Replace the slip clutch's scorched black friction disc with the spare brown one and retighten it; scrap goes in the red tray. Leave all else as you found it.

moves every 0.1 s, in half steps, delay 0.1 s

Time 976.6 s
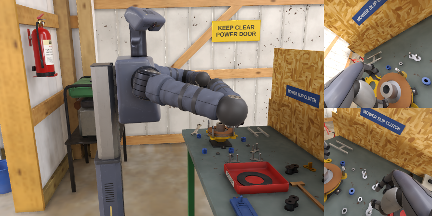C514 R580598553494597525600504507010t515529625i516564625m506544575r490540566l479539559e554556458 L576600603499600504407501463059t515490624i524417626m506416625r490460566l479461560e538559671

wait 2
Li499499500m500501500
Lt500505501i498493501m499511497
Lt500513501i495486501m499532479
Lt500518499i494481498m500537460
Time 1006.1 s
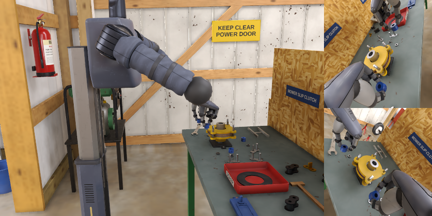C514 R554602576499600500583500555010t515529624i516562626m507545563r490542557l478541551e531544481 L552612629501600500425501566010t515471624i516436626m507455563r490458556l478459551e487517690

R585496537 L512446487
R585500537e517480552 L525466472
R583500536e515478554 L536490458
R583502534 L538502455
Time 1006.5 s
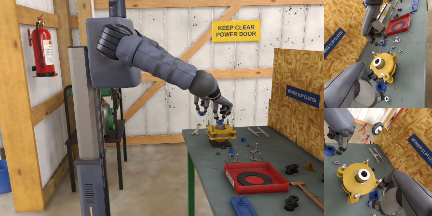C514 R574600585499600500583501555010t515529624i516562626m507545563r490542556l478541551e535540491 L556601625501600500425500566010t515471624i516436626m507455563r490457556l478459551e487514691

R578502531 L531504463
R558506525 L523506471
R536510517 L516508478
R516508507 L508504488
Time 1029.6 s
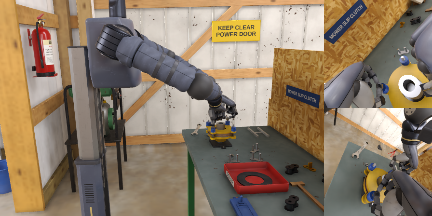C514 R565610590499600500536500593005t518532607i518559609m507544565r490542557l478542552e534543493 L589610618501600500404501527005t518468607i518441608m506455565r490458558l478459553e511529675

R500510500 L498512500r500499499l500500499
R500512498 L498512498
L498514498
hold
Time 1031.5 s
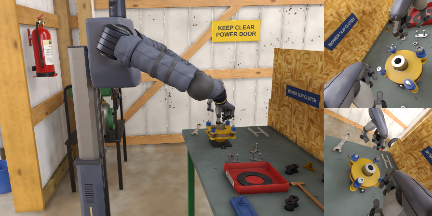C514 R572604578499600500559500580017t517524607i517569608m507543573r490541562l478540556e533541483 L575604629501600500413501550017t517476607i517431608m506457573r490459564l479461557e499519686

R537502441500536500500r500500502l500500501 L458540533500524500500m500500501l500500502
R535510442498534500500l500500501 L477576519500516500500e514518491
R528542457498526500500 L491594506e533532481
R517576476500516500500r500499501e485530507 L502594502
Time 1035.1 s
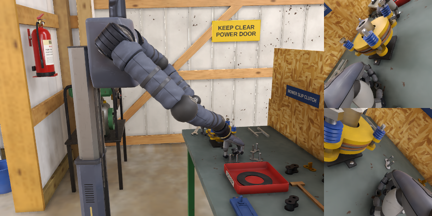C514 R582641561500600500591500542010t518529607i518564608m507544574r490541566l479539560e520561488 L566641636501600500425500566010t517471606i518435607m506457574r490459566l478461559e500537679

Rt500503500i501495500 L500502500t500497500i500504500
Ri500499500 Lt500497500i500504500
Rt500501499i500498499r500500499 Lt500499500i500502500
R500502500t500502498i500497498m500500497r500500497l500500497 Lt500500499m500500499
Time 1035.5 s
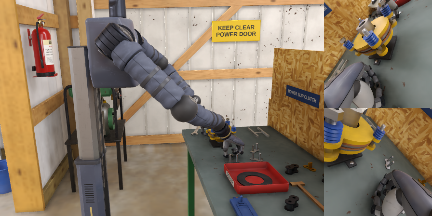C514 R582641561500600500591500542006t517531607i518560608m507544574r490541566l479539560e520561488 L566641636501600500425501566006t517469606i518439607m506457574r490459566l478461559e500537679

Lt501498498i501503498m500500497r500500497l501499498
Rt501504498i501495498m500500497r500500497
Rm500500497r499500497l501501498 Lt501496499i501504499m500500497r500500497l501499497
R498502500m500500497l501501498 Lm500500497r500500497
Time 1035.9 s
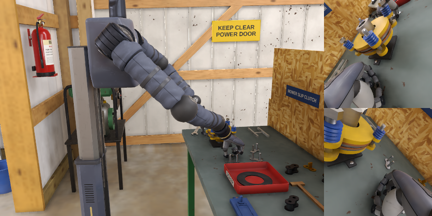C514 R582641561500600500591500542005t518532606i518560608m507544571r491540563l479539557e520561488 L566641636501600500425501566005t518468606i518440607m507457572r490459564l479460558e500537679

Rm500500497r500500497l500501498 Lt499497499m500500497l500500498
Lm500500497r500500497l500500498
R500502500m500500497r500501497l500500498 Lm500500497l500500498
hold
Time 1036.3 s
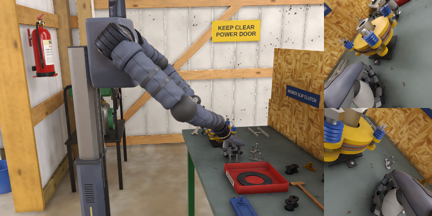C514 R582641561500600500591500542005t518532606i518560608m507544568r490540560l479540554e520561488 L566641636501600500425501566005t518468606i519440607m507456568r490459561l479460555e500537679

Lm500500497r500499498l500499498
Rt499502499m500501498r500501499l500501499
hold
R500500500 L500500500
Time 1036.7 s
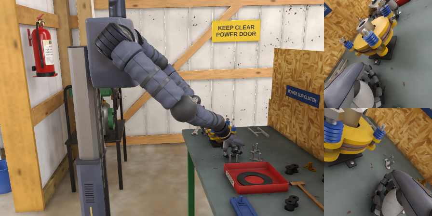C514 R582641561500600500591500542005t518532607i518560608m507544565r490542558l478541553e520561488 L566641636501600500425501566005t518468606i519440607m507456565r490459558l478459553e499537679

R500486500 L500490500
R500468500 L500474500
R502442500 L500452500
R502424498 L500436498
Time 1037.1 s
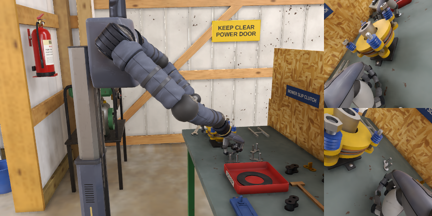C514 R582636561500600500591500542005t518532607i518560608m507545564r490542557l478541552e521560486 L566637636501600500425500566005t517467606i519439608m507456565r490459558l478459552e500534680

R500410500e523466471 L498426498
R500406500 L498422498
R502404502498502502500 L500418498e478450523
R504410509 L499418496e479456519
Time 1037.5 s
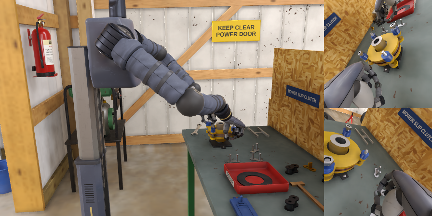C514 R582617561500600500591500542005t518532607i518560608m507545564r490542557l478541552e524553480 L566621636501600500425501566005t517467606i519439608m507456565r490459558l478459552e498523685

R510432537500506500500 L497428484498504500500
R518458566500510500500 L494440471498510500500
R522482585500514500500 L492456453500514502500
R525496593500514500500e518494605 L493474438500516502500
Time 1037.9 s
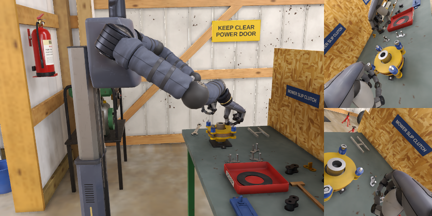C514 R585603571499600500593501536005t518532607i518560608m507545564r490542557l478541552e529549485 L565606631501600500428501569005t517467606i519439608m507456565r490459558l478459552e494515688

R525502593500514500500e512486608 L492494430500516500500t501498499i500504498m500499500r500499499
R523506583500514500500e511474602 L492506434500516500500
R513522550e504482567 L493522457500512500500
R504534520500504498500 L496530480
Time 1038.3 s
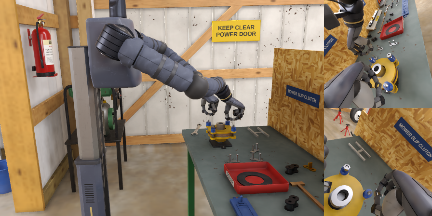C514 R590605590499600500596501527005t518532607i518560608m507545564r490542557l478541552e533545508 L563605618501600500437500578005t518468606i518440608m507456565r490458557l478459552e499517686

R498526502 L499522494
hold
hold
hold
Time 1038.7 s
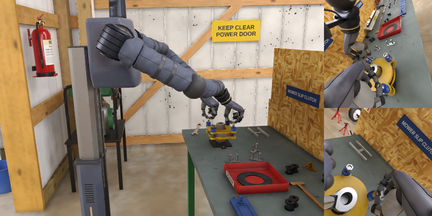C514 R590609591499600500597501526005t518532607i518560608m507545564r490542557l478541552e532546513 L563609617501600500438500578005t518468606i518440608m507456565r490458557l478459552e502519684

R502504500 L498504500
R504508499 L498508500
R502508498 L500510500
R500508498 L500508500
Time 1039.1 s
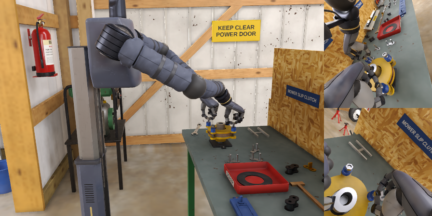C514 R591610591499600500597501526005t518532607i518560608m507545564r490542557l478541552e531546513 L563610617501600500438500578005t518468606i518440608m507456565r490458557l478459552e502519684

R500510498 L500508500
R500508500 L500508500
R500504500 L500506500
hold
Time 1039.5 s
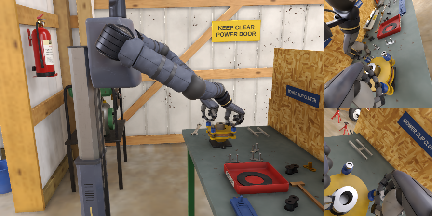C514 R591612591499600500597501525005t518532607i518560608m507545564r490542557l478541552e531547513 L563612617501600500438500578005t518468606i518439608m507456565r490458557l478459552e502520684

R498500500 L498500500
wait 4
R496502501
hold
hold
R498500500i501495498 L498498500t500499499
R498498500t500501499i500498499 Lt500499500i500501500
Rt500499500i500501500 L498496500t500501500i500499500
R498496500t500497501i500502500 L498494500t500502500i500498500
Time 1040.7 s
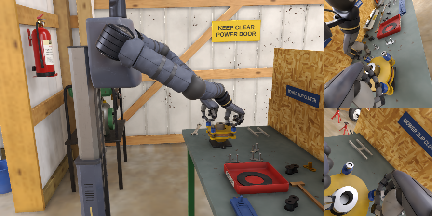C514 R591612591499600500597501525005t518532607i518560608m507545564r490542557l478541552e531547513 L563612617501600500438500578005t518468606i518439608m507456565r490458557l478459552e502520684

R498490500t500496500i500503500 L500488500t500504501i500497500
R498480500t500495501i500504500 L500482500t500505501i500496499
R500470498t500494500i499508499m500499504r500499504l500498502 L500470498t499506501i499493500m500501504r500501504l500502502
R502460498t499496499i499506499m500499507l501498503 L500460498t499504500i499495500m500500506l501502503
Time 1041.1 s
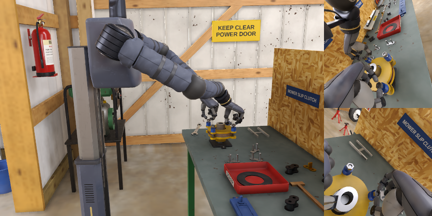C514 R590610591499600500597501526011t518528607i518564609m507545564r490542557l478541552e531546513 L563610617501600500438500578011t518472607i518436608m507456565r490458557l478459552e501519684

R502456498m500499507l500499502e514478491 L500456498t499502499m500500506l500501505
R500460500m499500506r500500502l500500502e516472490 L500460500m500500506r500500502
R500478500r500500502l500500502e511480496 L500478500r500500502l500500503
R500494500 L500492500r500500502
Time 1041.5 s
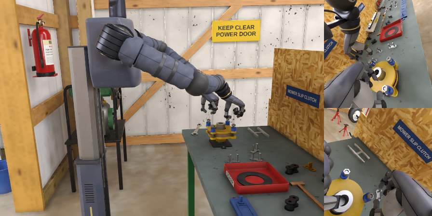C514 R590601591500600500597500526017t517524606i517569608m507543572r490541561l478539555e534542511 L563601617501600500438500578017t517475607i517431608m507456571r490459562l478461557e499516686

Rm500500501r500500502l500500502 Lr500500502l501500502
Rr500500502 Lr500500502
Rl500500502
Rr500500502 Lr500501502
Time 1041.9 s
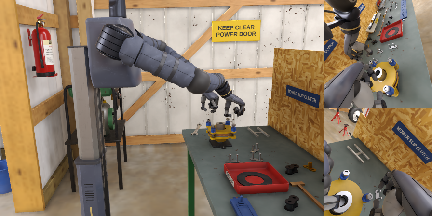C514 R591600591499600500597501526018t517524606i517570608m506544574r490541564l478539558e535541511 L563600617501600500438500578017t517475606i517431608m507456574r490459564l479461559e499515686

Rl501500501
R502498500r500499501l501500501
hold
hold
hold
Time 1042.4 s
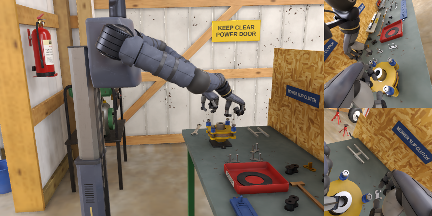C514 R591600591499600500597501526018t517524606i517570608m506544574r490540566l479539560e535541511 L563600617501600500438500578017t517475606i517431608m507456574r490460566l479461560e499515686

Lt500501501i500499502m500500501
Lt501506509i499491511m499499512r500500503l500501501
Lt502518516i501478516m498490532r499498527l501503513
Lt499530516i503471514m498461547r496473551l499491537
Lt498530508i504477506m498441538r496445550l495459547
Lt498518500i504489500m499448518r497441528l492433528
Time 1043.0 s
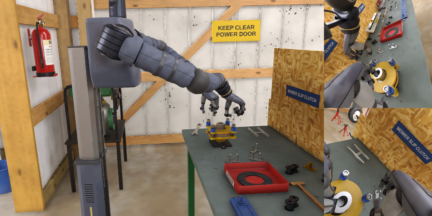C514 R591600591499600500597501526018t517524606i517570608m506544574r490540566l479539560e535541511 L563600617501600500438500578050t518493623i517408625m505446607r489458594l480464575e499515686

Lt498508498i502494499r501459506l491444505
Lm500490499r501481498l498471493
Lr501491499
Ll501497499
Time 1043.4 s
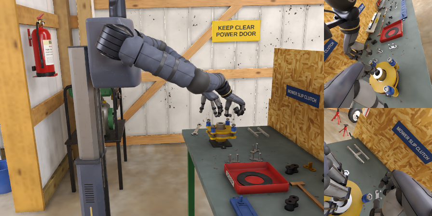C514 R591600591499600500597501526018t517524606i517570608m506544574r490540566l479539560e535541511 L563600617501600500438500578096t515511623i521396625m504395625r487397622l470398604e499515686

Rt501500502i500501503m500500502
Rt501494510i499509512m500501514r499500503l500499501
Rt501481517i501523517m498514535r499500526l502496514 Ll500499499
Rt501471515i502531512m498545546r496531552l499512540
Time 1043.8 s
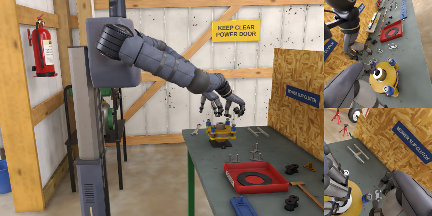C514 R591600591499600500597501526020t517523609i517572613m506543578r490540567l479539560e535541511 L563600617501600500438500578096t515512623i521394624m504394625r488393622l472397603e499515686

Rt499472507i504525504m498554535r495556551l493544546
Rt499482501i504512500m500544516r498565528l492563528
Rt497492499i503504499m500525502r501536505l493551505
Rt498497499m500512500r502516498l499524495
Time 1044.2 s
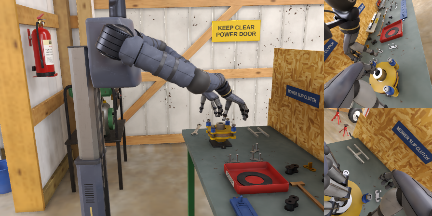C514 R591600591499600500597501526096t517490624i520605624m504598626r486597624l473587609e535541511 L563600617501600500438500578096t515512623i521394624m504394625r488393622l473399604e499515686

Rr501506498l500509496
Rt499500500i500499500m500499500r500503499l501502499 Lt500499500i500502501m500501500r500501500l499499500
Rt500509501i500486501m500489500r500491500l500479505 Lt500491501i500514501m500509500r500510500l500509504
Rt500516501i500483501m500488500r500488500l500494503 Lt500487501i500516501m500512500r500512500l500511505
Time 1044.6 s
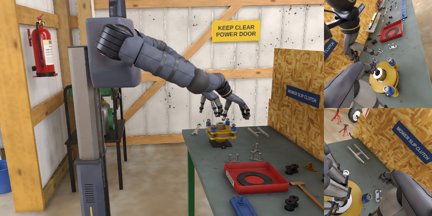C514 R591600591499600500597501526096t515488623i521604624m504605625r488605622l472601604e535541511 L563600617501600500438500578096t515511623i521395624m504394625r488394622l472399604e499515686

Ri500485501m500488500r500488500l500497502 Lt500485501i500513500m500512500r500511500l500508504
Rt500511500i500487500m500488500r500489500l501498501 Lt500487500i500511500m500512500r500511500l500509502
Rt500513500i500487500m500488500r500488500l501485502 Lt500487500i500513500m500512500r500511500l500512501
Rt500515500i500488500m500488500r500488500l500485501 Lt500487500i500512500m500512500r500511500l500510500
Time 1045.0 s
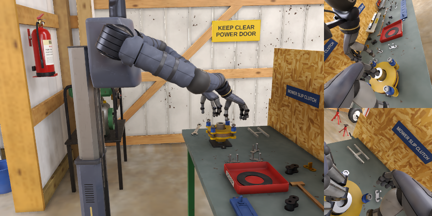C514 R591600591499600500597501526065t515506624i521584625m504588625r488589622l472589609e535541511 L563600617501600500438500578067t515494624i521414625m504410625r488409622l473413610e499515686

Rt500512500i500488500m500488500r500488500l500489500 Lt500488500i500512500m500512500r500511500l500506499
Rt500510500i500488500m500488500r500488500l500490500 Lt500490500i500512500m500512500r500512500l500507499
Rt500509500i500489500m500488500r500488500l500489500 Lt500491500i500512500m500512500r500512500l500511500
Rt500509500i500495500m500488500r500488500l500496500 Lt500491500i500505500m500512500r500513500l500511500
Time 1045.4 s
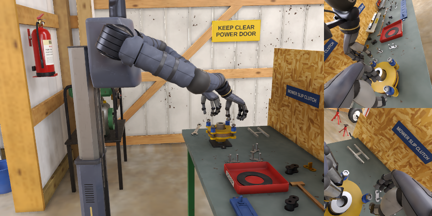C514 R591600591499600500597501526035t515521624i521568625m504573625r488573622l472572610e535541511 L563600617501600500438500578037t515480624i521430625m504425625r488424622l472425609e499515686

Rt500508500i500496500m500495500r500494500l500495500 Lt500491500i500505500m500505500r500508500l500505500
Rt500504500m500496500r500496500 Lt500497500m500505500r500506499l500504500
Rt500500499i500499500 Lt500496500m500503500r500503499
Rt500504498i500497499m500497499 Lt500497499i500502499
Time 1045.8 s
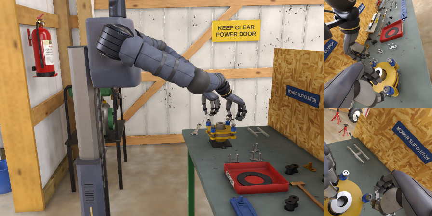C514 R591600591499600500597501526020t515529625i521563625m504565626r488565622l472566610e535541511 L563600617501600500438500578022t515472624i521437626m504434625r488435622l472433610e499515686

Rt500499500i500499500m500499500 Lt501493498i500504499m500503499r500501500
Rt500504500i500498500m500499500 Lt500498500i500501500m500501500
R502500498500494500500t500505499i500498499m500499499 L504500501500496500500t500496499i500502499m500501499
R505500495500486500500t500506499m500498499 L511500506500488500500t500504501i500498500m500499500
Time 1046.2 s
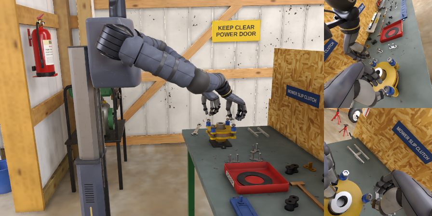C514 R591600591499600500597501526016t515531624i521561625m504563625r488564622l472565610e535541511 L563600617501600500437500578014t515467624i521439625m504437625r488436621l472435610e499515686

R511500492500478500500t500498501i500502500m500501500 L516508507500480500500t500502501i500498501
R514502491500470500500 L520520508500476500500
R514510491502466500500i500503501 L516532507500480500500
R512518491502468500500t500499500 L507542505
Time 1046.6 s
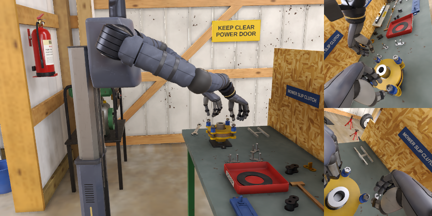C514 R593600589499600499591501541016t515532624i521562625m504563625r488564622l472565610e535540507 L566602618501600500428500569018t515469624i521437626m504437625r488436621l472435610e499517686

R505530495500478500500 L502534500
R500542500500490500500 L500516500
R483536526 L491502508
R458516562e491508547 L477498519
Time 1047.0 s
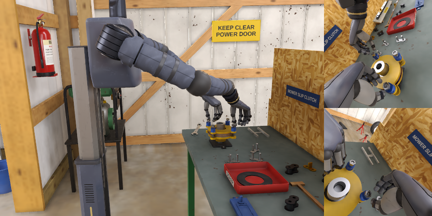C514 R594608589499600500583501556017t515531624i521563625m504563625r488564622l472565610e535542506 L567609619500600500425500566018t515469625i521437626m504436625r488436621l472435610e501520684

R443502561 L463500508
R442494535t505505500 L455500479
R471498490 L450502455
R505500456 L447504442i501509498
